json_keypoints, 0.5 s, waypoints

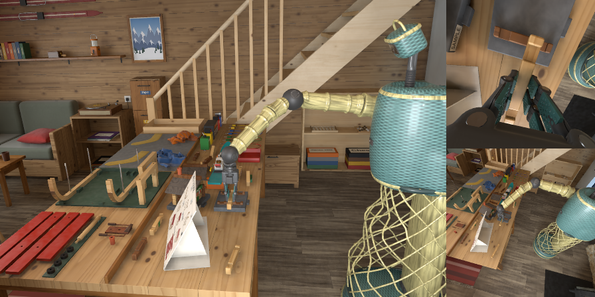R 903 134 111, 1 -1 -100, -100 3 -1, 21. Base. Camera 711 1820 951, 12 -94 -32, -99 -12 -4
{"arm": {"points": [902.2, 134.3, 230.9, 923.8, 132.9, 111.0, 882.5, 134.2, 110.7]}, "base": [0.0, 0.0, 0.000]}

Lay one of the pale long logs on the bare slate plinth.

{"arm": {"points": [956.1, 1.8, 229.0, 973.2, 0.2, 109.1, 940.1, 0.9, 108.9]}}
